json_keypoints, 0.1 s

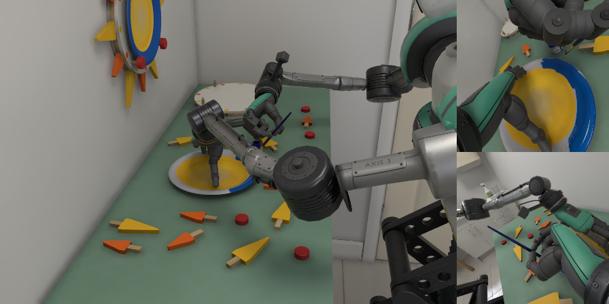R 433 -133 114, -54 67 -51, 76 65 5, 0, tips 17 38 106, 19 54 108, 7 45 62, -10 43 56, -22 42 51. L 576 -132 11, -1 0 -100, -24 97 0, 96, tips 15 36 107, 21 -130 107, 4 -131 109, -13 -131 105, -31 -125 83. Base. Camera 331 878 603, 18 -87 -46, -98 -19 -3
{"right": {"points": [497.2, -214.0, 175.1, 425.0, -139.6, 113.9, 440.3, -126.7, 114.9], "thumb": [17.4, 38.3, 106.2], "index": [18.9, 53.6, 108.1], "middle": [6.7, 45.2, 62.4], "ring": [-9.8, 42.9, 56.2], "little": [-22.2, 41.5, 50.9]}, "left": {"points": [576.9, -132.1, 131.3, 562.5, -75.7, 11.4, 589.9, -188.4, 11.2], "thumb": [15.0, 35.9, 107.1], "index": [21.0, -129.7, 107.0], "middle": [3.9, -131.0, 108.6], "ring": [-12.6, -131.1, 104.7], "little": [-30.9, -125.1, 83.2]}, "base": [0.0, 0.0, 0.000]}

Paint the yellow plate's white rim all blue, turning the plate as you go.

{"right": {"points": [514.7, -250.3, 171.8, 439.1, -166.7, 129.4, 454.8, -154.3, 130.5], "thumb": [19.8, 59.1, 94.8], "index": [25.9, 29.6, 81.0], "middle": [6.7, 45.2, 62.3], "ring": [-9.9, 43.0, 56.0], "little": [-21.9, 41.5, 50.9]}, "left": {"points": [576.9, -132.9, 132.0, 552.3, -79.9, 12.2, 599.9, -185.7, 11.9], "thumb": [14.8, 35.9, 106.4], "index": [21.0, -129.4, 107.0], "middle": [3.8, -130.5, 108.4], "ring": [-12.6, -130.8, 105.0], "little": [-31.1, -125.4, 83.0]}, "base": [-0.1, 0.1, 0.000]}
